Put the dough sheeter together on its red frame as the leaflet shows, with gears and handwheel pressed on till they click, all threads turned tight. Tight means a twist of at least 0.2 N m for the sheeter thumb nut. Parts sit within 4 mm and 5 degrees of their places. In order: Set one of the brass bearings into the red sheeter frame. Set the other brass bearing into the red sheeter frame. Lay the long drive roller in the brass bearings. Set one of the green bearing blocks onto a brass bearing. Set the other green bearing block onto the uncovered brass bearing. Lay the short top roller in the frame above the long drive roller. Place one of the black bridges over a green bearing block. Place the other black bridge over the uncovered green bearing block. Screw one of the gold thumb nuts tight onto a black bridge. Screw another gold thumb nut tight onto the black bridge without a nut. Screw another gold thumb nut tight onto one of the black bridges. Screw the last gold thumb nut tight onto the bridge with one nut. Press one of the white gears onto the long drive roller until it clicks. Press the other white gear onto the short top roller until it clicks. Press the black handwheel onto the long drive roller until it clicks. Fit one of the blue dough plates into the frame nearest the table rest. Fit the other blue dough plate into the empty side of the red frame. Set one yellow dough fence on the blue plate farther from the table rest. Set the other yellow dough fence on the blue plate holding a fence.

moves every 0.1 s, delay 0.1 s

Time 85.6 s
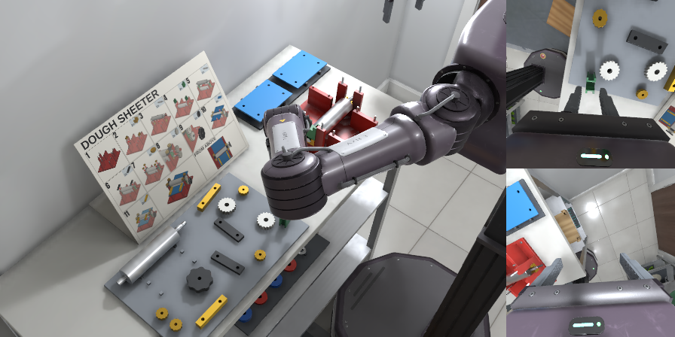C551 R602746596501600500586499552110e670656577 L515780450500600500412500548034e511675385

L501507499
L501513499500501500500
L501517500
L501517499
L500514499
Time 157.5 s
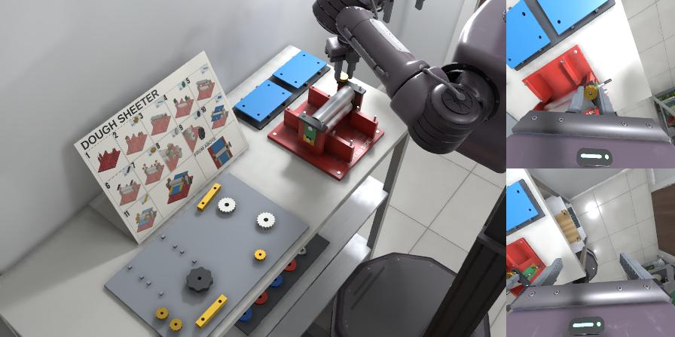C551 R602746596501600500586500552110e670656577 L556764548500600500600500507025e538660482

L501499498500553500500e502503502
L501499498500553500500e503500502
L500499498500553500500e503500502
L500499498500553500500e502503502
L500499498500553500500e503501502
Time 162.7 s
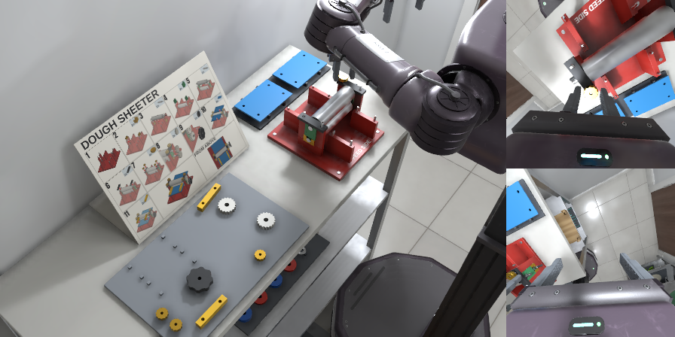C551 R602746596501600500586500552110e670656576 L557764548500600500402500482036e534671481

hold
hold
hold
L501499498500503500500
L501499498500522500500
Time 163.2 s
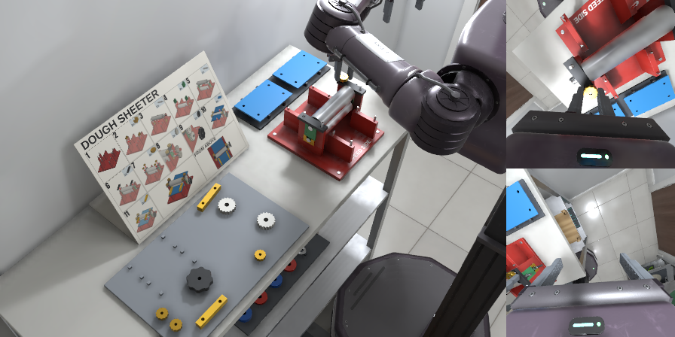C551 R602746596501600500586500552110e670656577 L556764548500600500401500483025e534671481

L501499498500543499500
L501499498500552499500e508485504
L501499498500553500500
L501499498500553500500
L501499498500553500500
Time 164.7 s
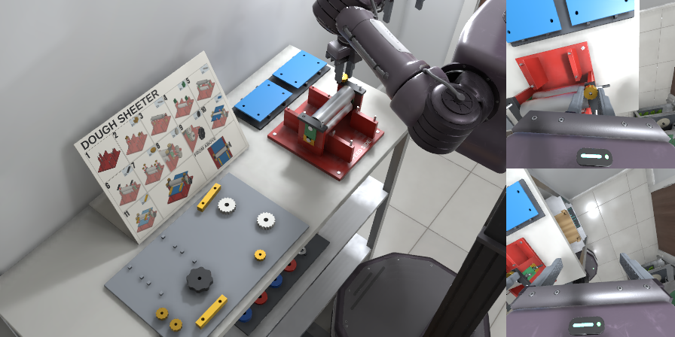C551 R602746596501600500586500552110e670656577 L556764548500600500593500536025e538660482

L501499498500553500500e502503502
L501499498500553500500e503500502
L501499498500554500500e502503502
L501499498500554500500e502503502
L501499498500553500500e502503502
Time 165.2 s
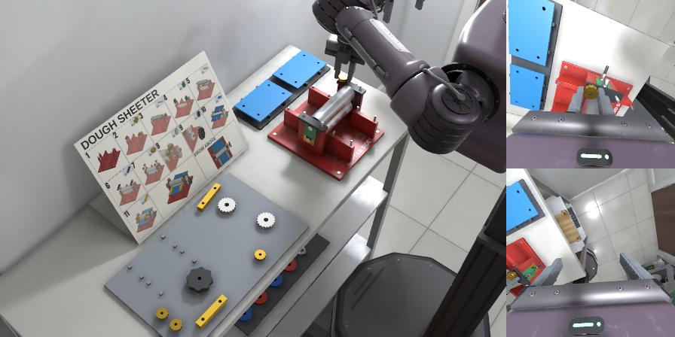C551 R602746596501600500586500552110e670656577 L556764548500600500580500440025e538660482

L501499498500553500500e502503502
L501499498500553500500e502503502
L501499498500553500500e504501503
L501499498500554500500
L501499498500550500500
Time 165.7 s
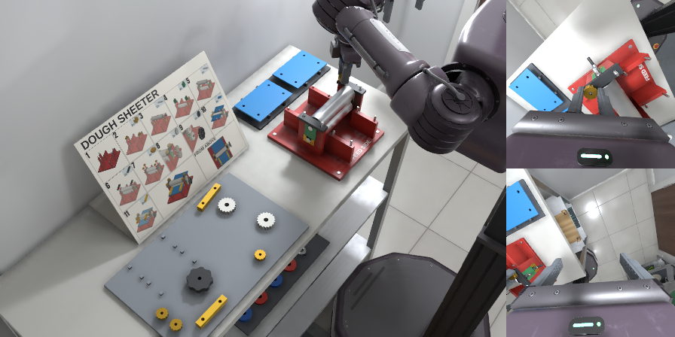C551 R602746596501600500586500552110e670656577 L556764548500600500492500400025e539659483

L501499498500531500500
L501499498500511500500
hold
hold
L501499498500499500511
hold
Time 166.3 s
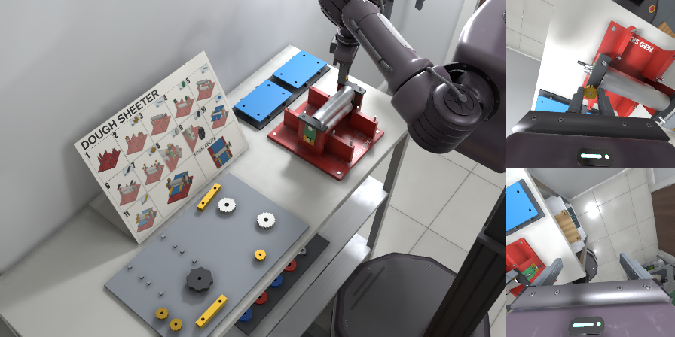C551 R602746596501600500586500552110e670656577 L556764548500600500465500406025e540656483

hold
hold
hold
hold
L499499499500488500500
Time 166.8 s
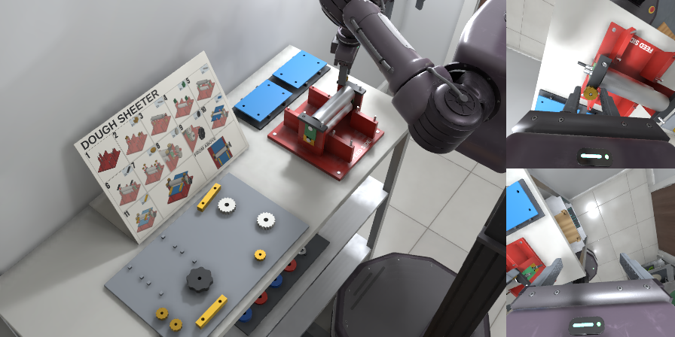C551 R602746596501600500586500551110e670656577 L557764548500600500465500406036e541656483

L499499499500467500500
L500499498500452500500
L500499498500447501500
L500499498500447501500
L500499498501447500500
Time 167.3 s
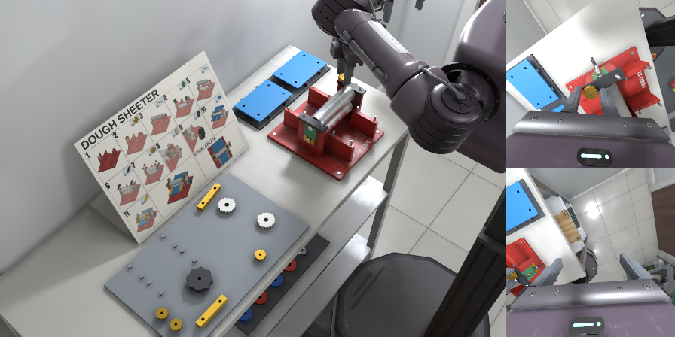C551 R602746596501600500586500552110e670656577 L557764548500600500546500411036e537663482

L500500498501447500500
L500500498500447500500
L500499498500447500500
L500499498500447500500e501507501
L500499498500447500500e503499502
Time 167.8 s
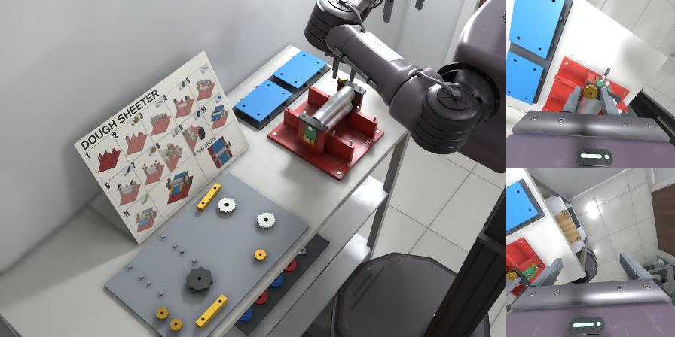C551 R602746596501600500586500552110e670656577 L556764548500600500600500491036e534670481

L501499498500447500500e505499503
L501499498500447500500e502502502
L500500498500447500500e503503502
L499500498500447500500e503500502
L500499499500447500500e502501502
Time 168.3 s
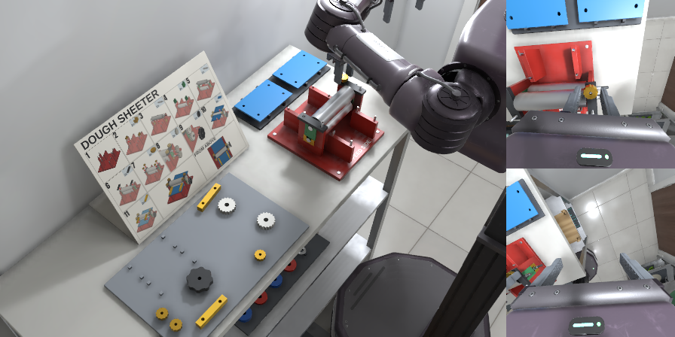C551 R602746596501600500586500551110e670656577 L556764548500600500561500579036e534670481

L500498499500447501500e502500502
L501499498500447500500e504503502
L501499498500447500500e503501502
L500500498500446500500e503499502
L500500498500447500500e503501502
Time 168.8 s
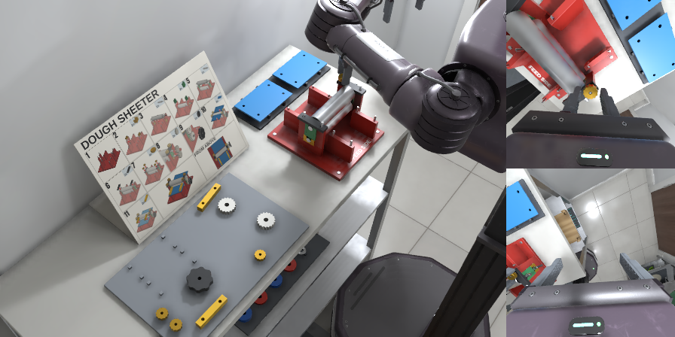C551 R602746596501600500586500551110e670656577 L557764548500600500465500594036e534670481

L500498498500447500500e501502501
L500499498500447500500e501502501
L500499498500447500500e503501502
L500499498500447500500e503500502
L501500498500447500500e503503502
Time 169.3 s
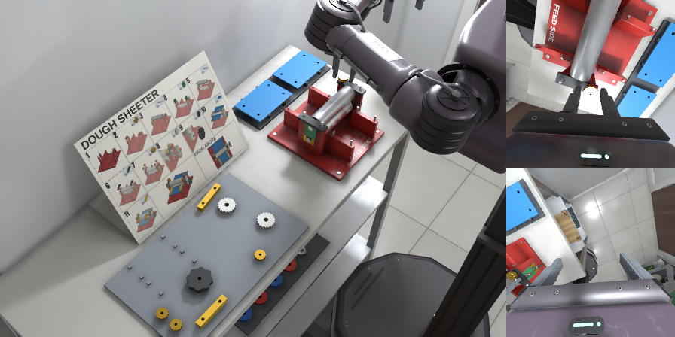C551 R602746596500600500586500552110e670656577 L556764548500600500402500521036e534670481

L501500498500459500500e503501502
L500499498500480500500
hold
hold
L500499498500500500464
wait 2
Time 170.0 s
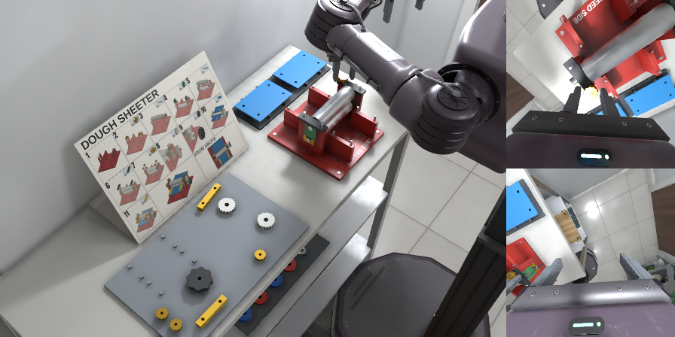C551 R602746596501600500586500552110e670656577 L557764548500600500401500483036e534670481

hold
hold
hold
L501499499501504500500
L501499499501522500500
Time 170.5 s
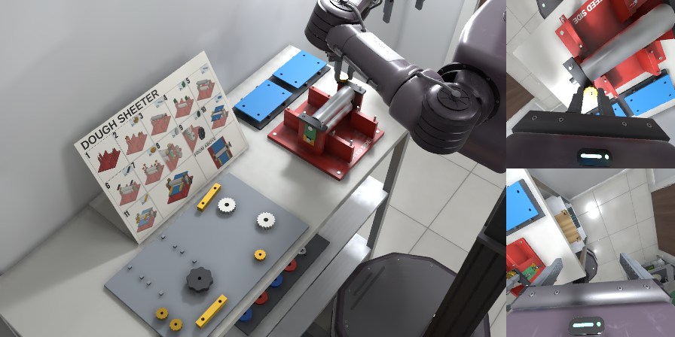C551 R602746596501600500586500552110e670656577 L556764548500600500401500486025e534670481

L501499499500542500500e506488503
L501499499500552500500
L501499498500554500500
L501499498500553500500e510485504
L501499498500553500500
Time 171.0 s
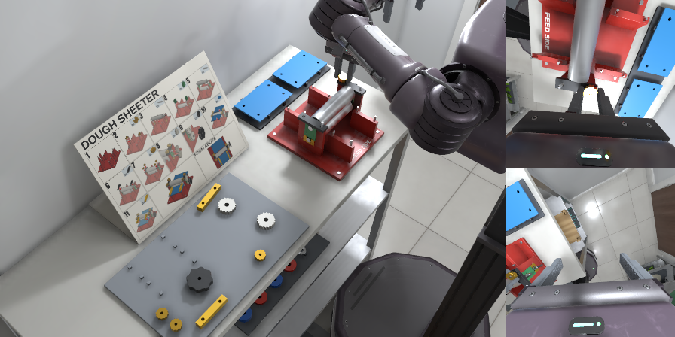C551 R602746596501600500586500552110e670656577 L556764548500600500428500570025e537662482

L501499498500553500500e506495503
L501499498500553500500e502503502
L501499498500553500500e501506502
L501499498500553500500e502503502
L501499498500553500500e502503502
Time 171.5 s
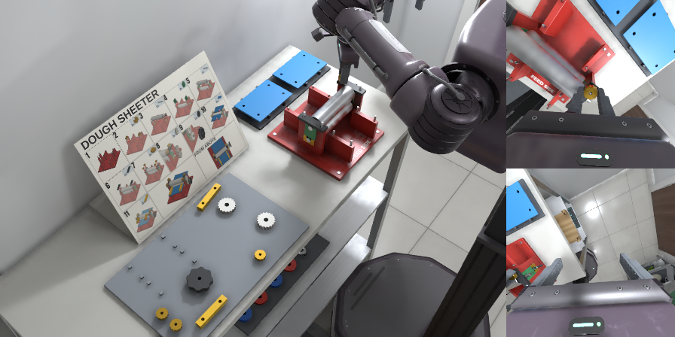C551 R602746596501600500586499552110e670656577 L556764548500600500520500598025e538661482

L501499498500554500500e503501502
L501499498500553500500e503501502
L501499498500553500500e502503502
L501499498500553500500e502503502
L501499498500553500500e504501503
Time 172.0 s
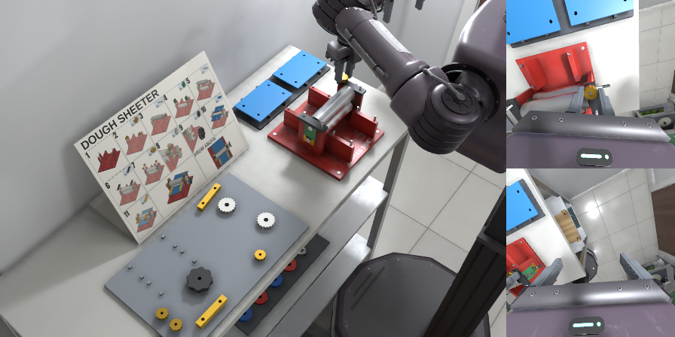C551 R602746596501600500586500552110e670656577 L556764548500600500594500535025e538661482

L501499498500553500500e504501503
L501499498500553500500e502503502
L501499498500553500500e502503502
L500499498500553500500e502503502
L500499498500553500500e502503502
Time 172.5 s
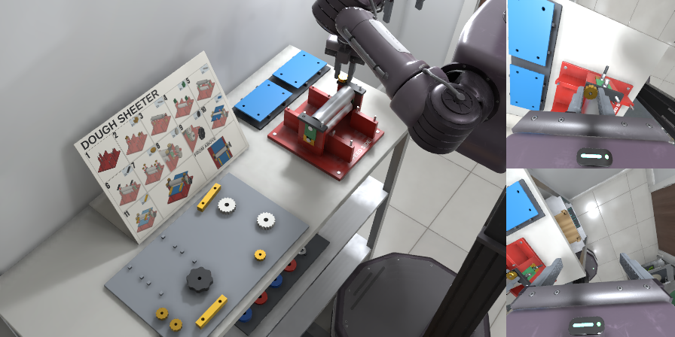C551 R602746596501600500586500552110e670656577 L556764548500600500580500440025e538661482

L500499498500554500500e503501502
L500499498500554500500e503501502
L500499498500553500500
L500499498500553500500
L500499498500549500500
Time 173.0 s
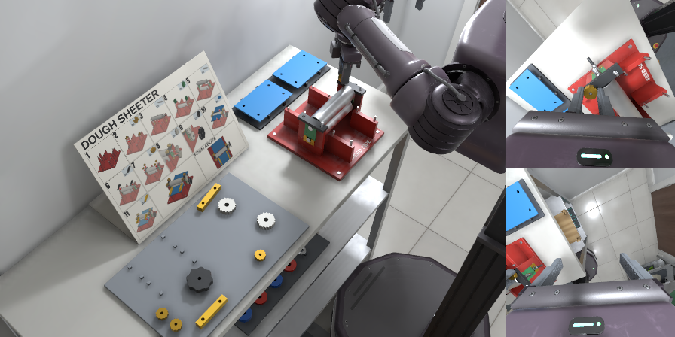C551 R602746596501600500586500552110e670656577 L557764548501600500492500400025e540658483

L500499498500531500500
hold
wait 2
L500499498500500500511
hold
hold
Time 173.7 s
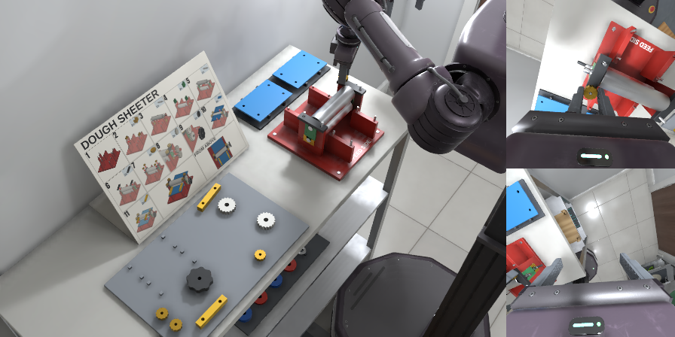C551 R602746596501600500586500552110e670656577 L557764548501600500465500406025e541655483

hold
hold
hold
L500499499500496500500
L501499499500478501500
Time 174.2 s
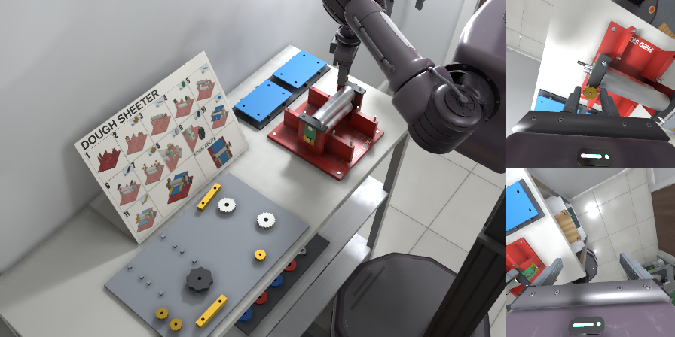C551 R602746596501600500586500552110e670656577 L556764548501600500467500406036e541655483

L501500498501458501500
L500500498501448500500
L500499498500447499500
L500499498500447500500
L500499498500447500500
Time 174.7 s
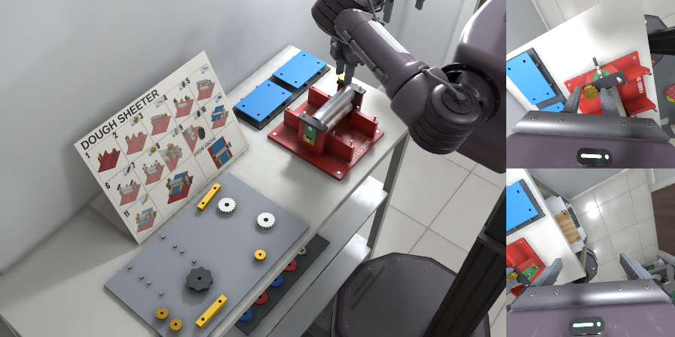C551 R602746596501600500586500551110e670656577 L557764548500600500554500416036e537663482

L500499498500447500500
L501499498500447500500
L501500498500447500500
L500500498500447500500e500509501
L500499498500447500500e503501502
